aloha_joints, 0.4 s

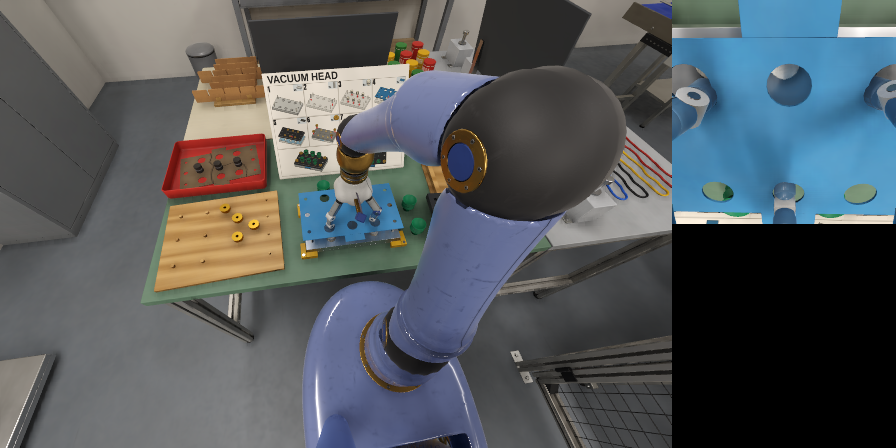R joints 13 5 22 127 -4 48 -49, 388 43 78, 1 -1 -100, 50 86 -1, 96, tips 0 -56 148, 52 32 147, -43 26 147. Torso joints 445. Base. Head -9 57. Camera 9 141 635, 53 -8 -84, -15 -99 0
[0.233, 0.087, 0.388, 2.219, -0.062, 0.837, -0.848, 0.68, 0.000, -0.056, 0.148, 0.052, 0.032, 0.147, -0.043, 0.026, 0.147, 0.445, 0.000, 0.000, 0.000, -0.150, 1.001]

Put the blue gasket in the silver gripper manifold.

[0.235, 0.098, 0.386, 2.221, -0.060, 0.828, -0.853, 0.58, 0.000, -0.049, 0.148, 0.046, 0.027, 0.148, -0.039, 0.022, 0.147, 0.445, 0.000, 0.000, 0.000, -0.149, 0.999]
